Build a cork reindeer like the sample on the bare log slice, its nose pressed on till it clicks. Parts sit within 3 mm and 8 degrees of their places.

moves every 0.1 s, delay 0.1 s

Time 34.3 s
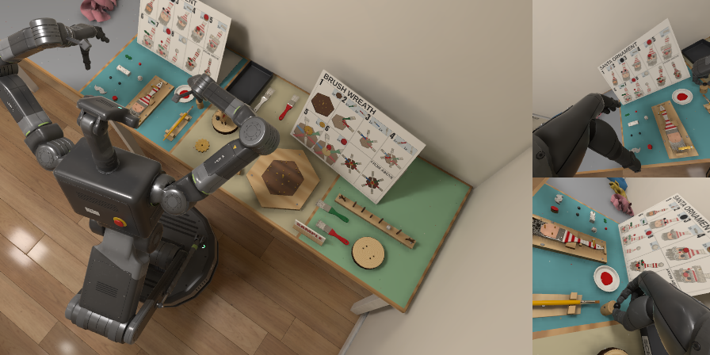C568 R433840467500600500458500591003t515534624i516559624m506544566r490542559l478541553e493771388 L359777469500600500465500406096t515512623i521394624m504394625r487393622l472396602e283771452

R499502500
R499503500
R499502500e503508503
R500502499e505512503
R500502499e505511502
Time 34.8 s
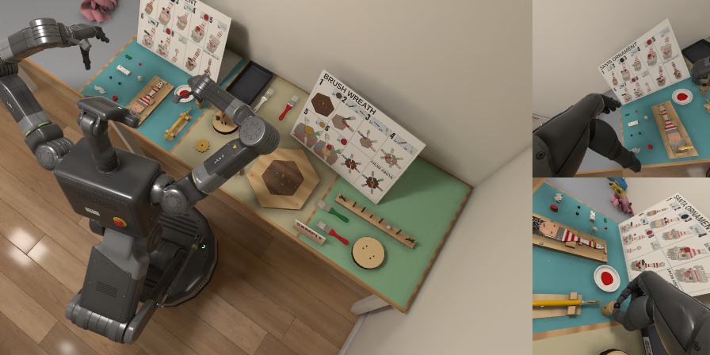C568 R432841468500600500458500591003t515534624i516559624m506544566r490542559l478541553e493772389 L359777469500600500465500406096t515512623i521394624m504394625r487393622l472396602e284771452

R500501499
R500500499500500501500
R500499499
hold
hold
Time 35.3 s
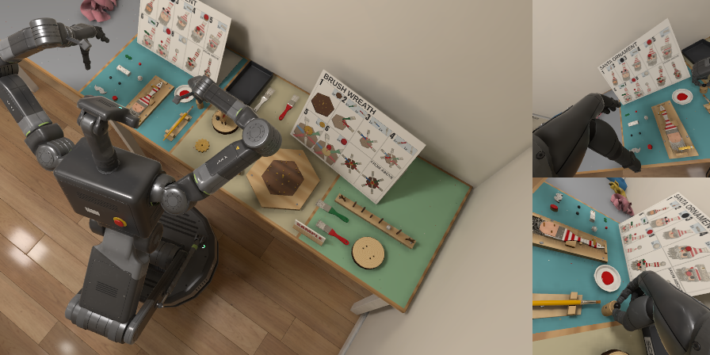C568 R432842467499600500458499591003t515534624i516559624m506544566r490542559l478541553e495775389 L359777469500600500465500406096t515512623i521394624m504394625r487393622l472396602e284771452

Rt500501500i500498500
Rt500499500i500499500
Ri500501500
Rt500498500i500502500
Rt500498500i500503500
Rt500497500i500503500
Rt500497500m500500502r500500502l500500502
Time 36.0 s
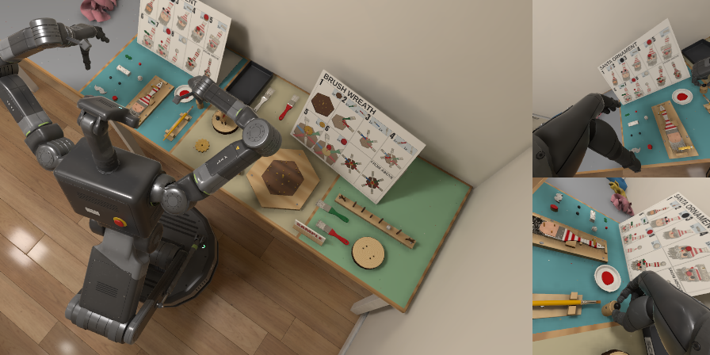C568 R432842468499600500458499591006t515531624i516561625m506544566r490542559l478541553e495775389 L359777469500600500465500406096t515512623i521394624m504394625r487393622l472396602e284771452

Ri499503500r500498503l500500503
Rt500498500m500500502r500498504
Rm500500502
Ri500501501m500500502r500500502l500500502
Rm500500502r500500502
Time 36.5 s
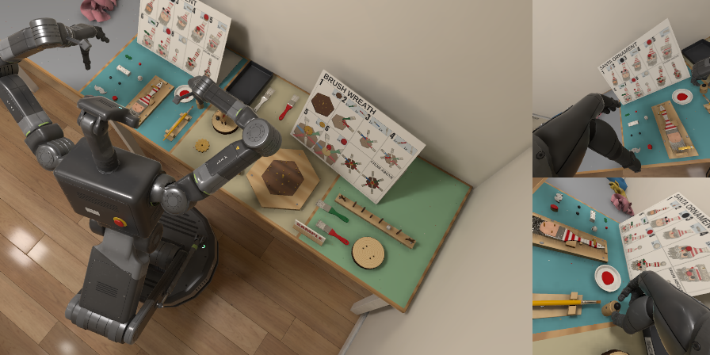C568 R432842467499600500458499591011t515528624i515565625m507544569r490540563l478541556e495775389 L359777469500600500465500406096t515512623i521394624m504394625r487393622l472396602e284771452

R500494499m500500502
R500486499m500500502r500501502
R501482499504504500500m500500502l501499501
R501484497509511501500m500500502
R501489495514517502500m500500502e503492486
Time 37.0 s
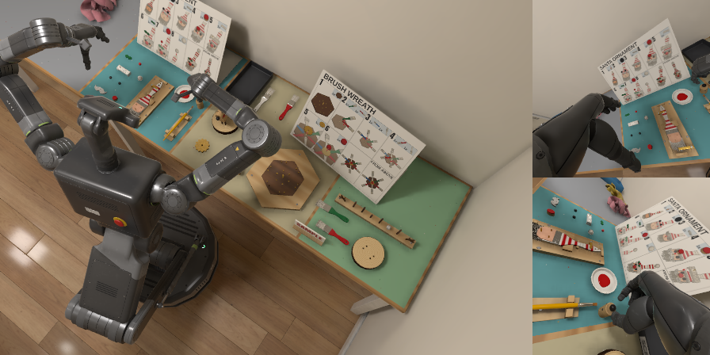C568 R433838468499600502459498591012t515528624i515566626m507544572r490540566l478540558e495773387 L359777470500600500465500406096t515512623i521394624m504394625r487393622l472396602e284771452

R501491494517521503500l500499501e505501490
R500493495519522504500e506509497
R500495496520522504500e504515506
R499494497518519503500
R499495497513515503500l501500500
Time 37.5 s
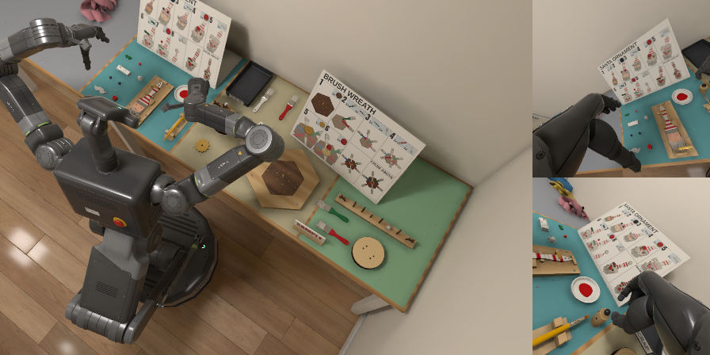C568 R433834467501594534496466594012t515528624i515566626m507544574r490540566l478539560e497774384 L359777470500600500465500406096t515512623i521394624m504394625r487393622l472396602e283771452

R499496498508509502500
hold
R500499499501501500500
hold
hold
Ri500501500
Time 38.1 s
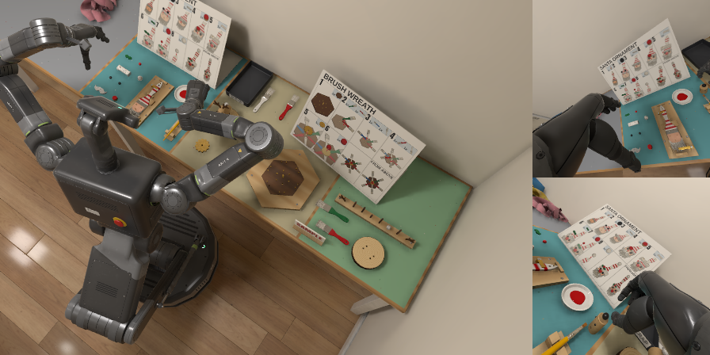C568 R433833466503590543508457590012t515528624i515566626m507544574r490541566l479539560e497777387 L359777469500600500465500406096t515512623i521394624m504394625r487393622l472396602e283770452

Rt515504501i500510501m499500505r500499501
Rt539523492i501537497m498511532r500500517l500499504
Rt549542477i505560484m496554551r497527548l496507529
Rt534556462i507560473m497597528r493579545l488541544
Rt501556457i509534480m500595492r493597513l478575523
Rt489535472i507513489r496573482l483570498
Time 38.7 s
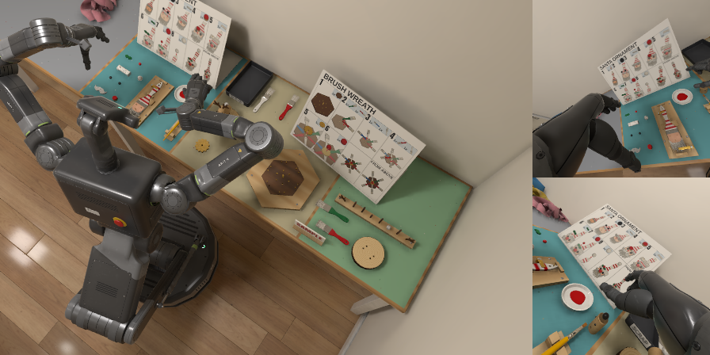C568 R433833467503590543508457590029t569568602i520626612m503598627r486570617l474548592e497777387 L359777469500600500465500406096t515512623i521394624m504394625r487393622l472396602e283771452

Rt492512490i504506494m502511492r500521489l495537486
Rt499499502i498494506m500494505r501502498l500513490
Rt498485511i491463524m499454521r501475514l502498501
Rt488472513i490430527m500411501r503433510l507462514
Rt476461507i495426515m502409463r506410475l515427496
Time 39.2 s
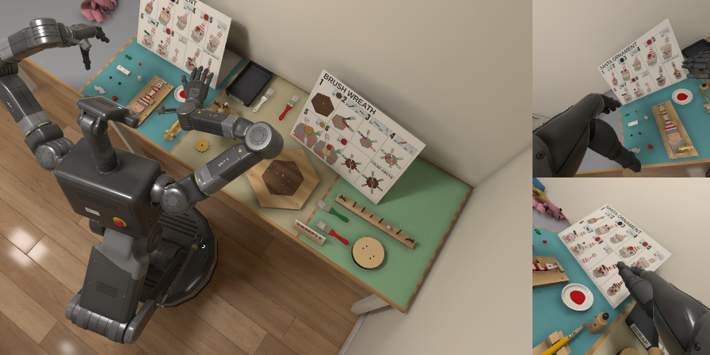C568 R433833466503590543507457590019t560597581i522628612m504634618r483631610l459618590e497777387 L359777469500600500465500406096t515512623i521394624m504394625r487393622l472396602e283771452

Rt468460494i500447500m503447453r506434451l516432467
Rt477471493r503475455l504464458
Rt488485494i500493498m500497492l506493474
Rt494495497i500499500m500499494r500500493
R500500500t497499498m500500495l501500497
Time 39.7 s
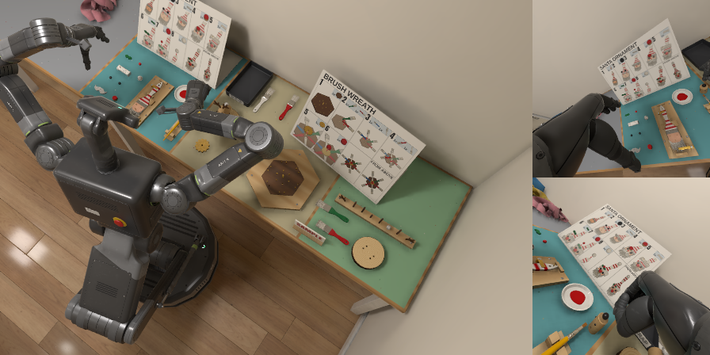C568 R433833466503590543507457590000t526545584i517549625m506543579r490540569l477539562e497777387 L359777469500600500465500406096t515512623i521394624m504394625r487393622l472396602e283771452

R500504500t499499498i500499500
R500509500t499499498
R500511500t498500498
R500510500t499500499
R500508500t499500500
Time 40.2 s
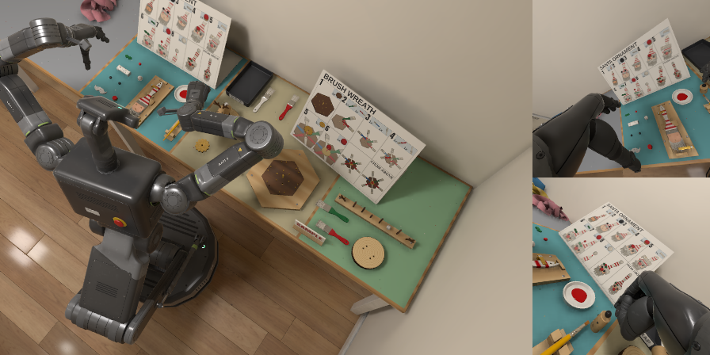C568 R433836467503590543507457590000t522544581i517547624m506543574r490540566l478539559e497778389 L359777469500600500465500406096t515512623i521394624m504394625r487393622l472396602e283771452

R500506499
hold
hold
hold
R499501500
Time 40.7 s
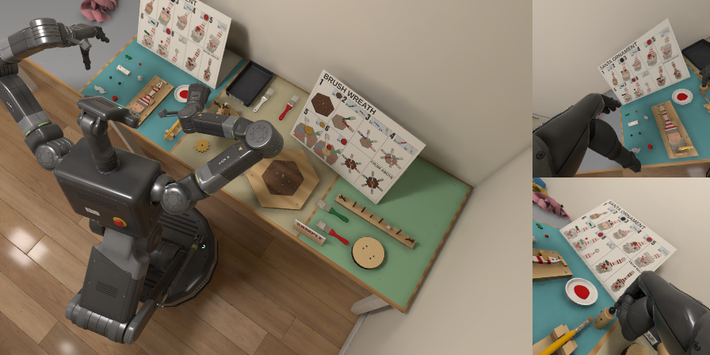C568 R433839467503590543507457590000t521544580i517547624m506543574r490540566l478539559e497780390 L359777469500600500465500406096t515512623i521394624m504394625r487393622l472396602e283770452

R499502500500500499500
R499504500
R500505499
R500506499
R500508498
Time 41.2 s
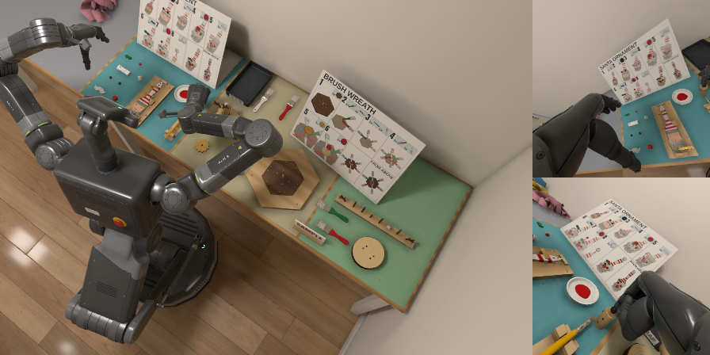C568 R433840467504590543507457590000t521544580i517547624m506543574r490540566l478539559e496781391 L359777469500600500465500406096t515512623i521394624m504394625r487393622l472396602e283770452

R500510499i500501500
R501511499
Ri500501500
R501510498i500501500
hold
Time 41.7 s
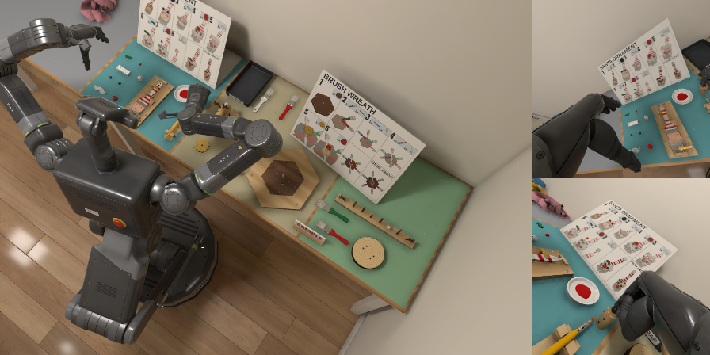C568 R432841468504590544507456589000t521544580i517548625m506543574r490540566l478539559e496782392 L358777469500600500465500406096t515512623i521394624m504394625r487393622l472396602e284771452

hold
R501506498
R501502498
R501498498
R501494498
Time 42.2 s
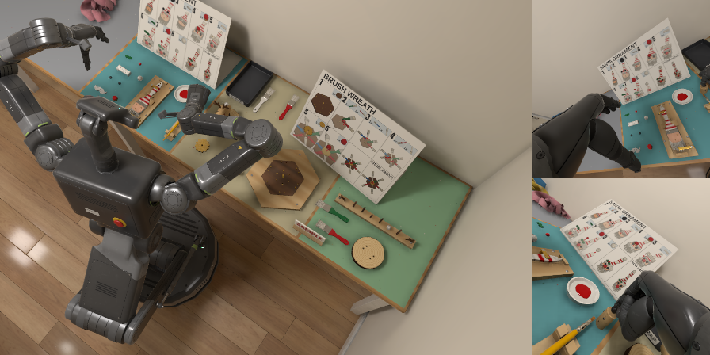C568 R432841467504590544507456590000t521544580i517548625m506543574r490540566l478539559e496781391 L358777470500600500465500406096t515512623i521394624m504394625r487393622l472396602e284771452

R500490498
R500486499i499502500
R500483499i500501500
R500483498
R500488499i500501500
